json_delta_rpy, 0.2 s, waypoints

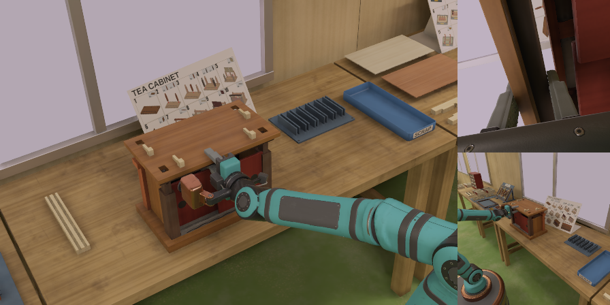R 597 178 1042, 99 16 0, 0 1 -100, 32. Base. Camera -668 596 2042, 75 -28 -59, -38 -92 -5

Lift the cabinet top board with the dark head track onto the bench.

{"arm": {"position": {"x": -3.8, "y": -76.3, "z": 54.9}, "rotation": {"roll": -0.2, "pitch": -1.8, "yaw": -0.1}, "grip": 0.00}, "base": {"forward": -0.9, "left": 0.8, "turn_left": 0.0}}
